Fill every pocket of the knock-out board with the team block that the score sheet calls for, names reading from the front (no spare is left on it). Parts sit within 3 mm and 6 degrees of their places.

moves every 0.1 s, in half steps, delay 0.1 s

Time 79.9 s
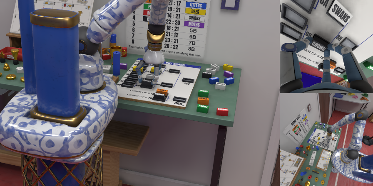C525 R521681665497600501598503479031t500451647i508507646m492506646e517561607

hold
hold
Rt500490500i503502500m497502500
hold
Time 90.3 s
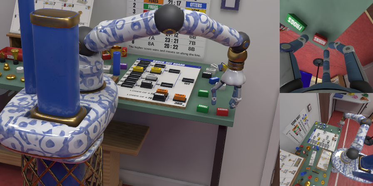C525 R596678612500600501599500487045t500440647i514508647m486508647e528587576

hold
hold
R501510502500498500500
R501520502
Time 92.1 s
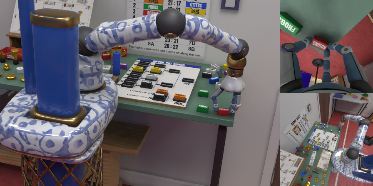C525 R596685612500600501599500488032t500451647i509507646m491507646e529591576

Ri498495498m503494498
Ri500494499m500494499
hold
Ri501495499m499495499
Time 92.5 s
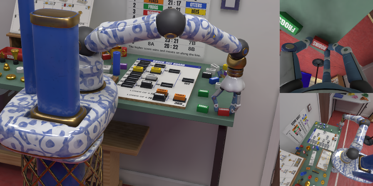C525 R596685612500600501599500488031t500452647i508507646m492507646e529591576

hold
hold
R494488507500494500500
R484474520500486500500
R464452543500466500500
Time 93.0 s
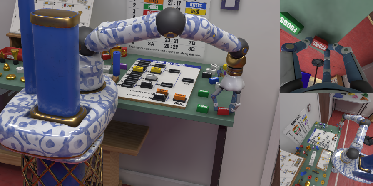C525 R595682614500600501600500493031t500452647i508507646m492507646e529589576

R441438566500444500500
R421444587498424501500
R409462599499414503500
R402482604501410502500
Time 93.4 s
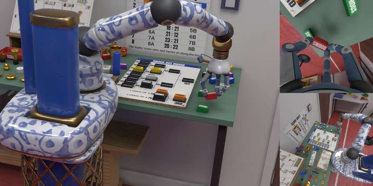C525 R579671631501600500590499543031t500452647i508507646m492507646e524579578

R398494603502408504500
R395498602500408504500
R395500600499408503500
R393500597501408502500
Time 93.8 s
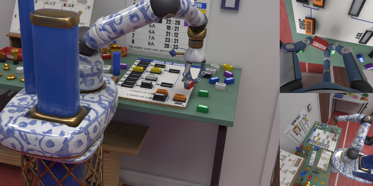C525 R560670650500600500550500586031t500452647i508507646m492507646e524576582

R392500595502408504500
R393500590502410504500
R394500588501410502500
R393500586501410502500e521520571
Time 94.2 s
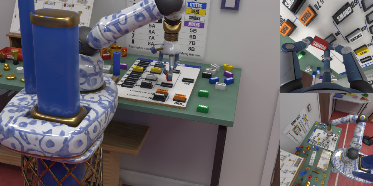C525 R533670672500600500476500597031t500452647i508507646m492507646e529577596

R394500583501410502500e519524581
R395502581501410502500e515526587
R400506577501412502500e510528591
R409522568501420502500e507534590
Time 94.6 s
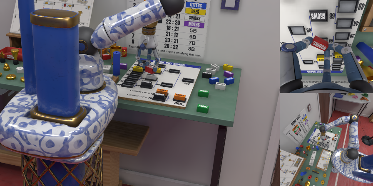C525 R510671690499600499420500560031t500452647i508507646m492507646e532583615

R428534556500434500500
R452532535500456500500
R475522517501476502500
R492508506
